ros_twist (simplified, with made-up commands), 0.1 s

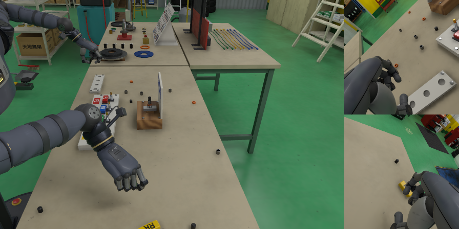R 501 -413 74, 4 -4 -100, 67 -74 6, 23, tips 17 21 107, 17 73 107, 6 43 74, -10 40 66, -21 40 59. L 401 420 123, 5 -2 -100, -96 26 -6, 14, tips 18 -26 106, 18 -67 108, 6 -44 74, -10 -40 66, -21 -39 59. Base. Camera 475 -925 621, 22 82 -52, 97 -24 3

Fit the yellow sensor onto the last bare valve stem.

right_twist: {linear: {x: 0.018, y: -0.168, z: -0.048}, angular: {x: -0.04, y: 0.03, z: -0.96}}
right_gripper: {position: 0.023}
right_thumb: {thumb_x: 0.000, thumb_y: 0.000, thumb_z: 0.000}
right_index: {index_x: 0.000, index_y: 0.000, index_z: 0.000}
right_middle: {middle_x: 0.000, middle_y: 0.000, middle_z: 0.000}
right_ring: {ring_x: 0.000, ring_y: 0.000, ring_z: 0.000}
right_little: {little_x: 0.000, little_y: 0.000, little_z: 0.000}
left_twist: {linear: {x: 0.000, y: 0.000, z: 0.000}, angular: {x: 0.00, y: 0.00, z: 0.00}}
left_gripper: {position: 0.014}
left_thumb: {thumb_x: 0.000, thumb_y: 0.000, thumb_z: 0.000}
left_index: {index_x: 0.000, index_y: 0.000, index_z: 0.000}
left_middle: {middle_x: 0.000, middle_y: 0.000, middle_z: 0.000}
left_ring: {ring_x: 0.000, ring_y: 0.000, ring_z: 0.000}
left_little: {little_x: 0.000, little_y: 0.000, little_z: 0.000}
cmd_vel: {linear: {x: 0.000, y: 0.000}, angular: {z: 0.00}}
